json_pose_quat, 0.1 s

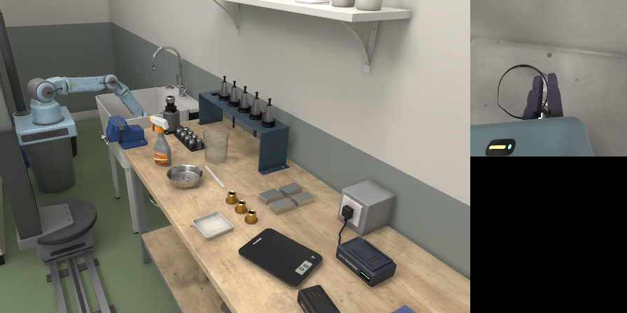R 768 170 637, 69 24 -68, 33 -94 1, 9. Base. Camera -28 -2187 1693, 46 76 -46, 86 -51 2
{"arm": {"position": [0.768, 0.170, 0.637], "rotation": [0.064, -0.905, -0.156, -0.392], "gripper": 0.009}, "base": [0.000, 0.000, 0.000]}

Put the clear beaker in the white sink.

{"arm": {"position": [0.768, 0.170, 0.633], "rotation": [0.066, -0.904, -0.156, -0.392], "gripper": 0.000}}
